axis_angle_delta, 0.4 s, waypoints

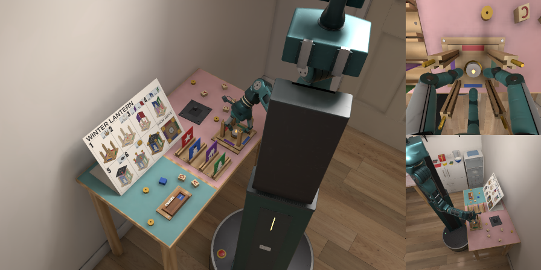R 258 249 78, 3 9 -100, 67 -74 -5, 46, tips 0 -31 152, 27 15 153, -27 15 152. Base. Camera -913 44 1469, 60 19 -78, 31 -95 1

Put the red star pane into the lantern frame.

position: -0.2 0.4 8.0; rotation: 0.33 -0.20 0.92 2.1; gripper: 4.5; thumb: 0.0 0.1 0.0; index: 0.0 0.0 0.0; middle: 0.0 0.0 0.0
base: 0.0 0.0 0.0
